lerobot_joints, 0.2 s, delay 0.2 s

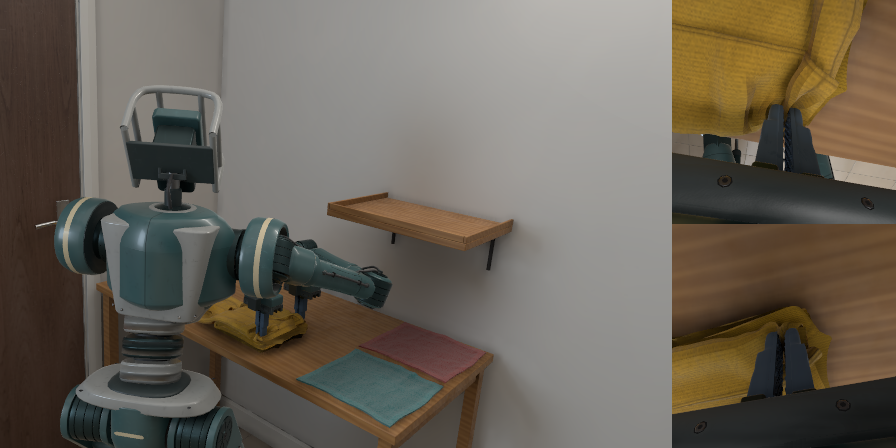R joints 57 49 -65 105 -110 95 80, 440 -232 60, -1 1 -100, -50 -87 0, 5. L joints 69 -11 -90 88 69 -94 69, 304 -148 57, 0 1 -100, -50 -86 -1, 4. Torso joints 366. Base. Camera -1123 -504 754, 96 11 -24, 14 -99 8
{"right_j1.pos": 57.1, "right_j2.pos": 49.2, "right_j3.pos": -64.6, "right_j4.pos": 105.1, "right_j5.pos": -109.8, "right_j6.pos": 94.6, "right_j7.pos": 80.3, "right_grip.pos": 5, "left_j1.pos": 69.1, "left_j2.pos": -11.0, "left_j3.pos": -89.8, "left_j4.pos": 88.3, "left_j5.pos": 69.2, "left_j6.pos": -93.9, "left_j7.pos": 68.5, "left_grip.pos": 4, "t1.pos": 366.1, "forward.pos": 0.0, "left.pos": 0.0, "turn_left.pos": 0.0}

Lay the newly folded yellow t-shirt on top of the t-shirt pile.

{"right_j1.pos": 56.9, "right_j2.pos": 49.2, "right_j3.pos": -64.7, "right_j4.pos": 105.0, "right_j5.pos": -110.0, "right_j6.pos": 94.4, "right_j7.pos": 80.3, "right_grip.pos": 3, "left_j1.pos": 68.9, "left_j2.pos": -11.1, "left_j3.pos": -90.0, "left_j4.pos": 88.2, "left_j5.pos": 69.0, "left_j6.pos": -93.7, "left_j7.pos": 68.4, "left_grip.pos": 2, "t1.pos": 366.1, "forward.pos": 0.1, "left.pos": -0.1, "turn_left.pos": 0.0}
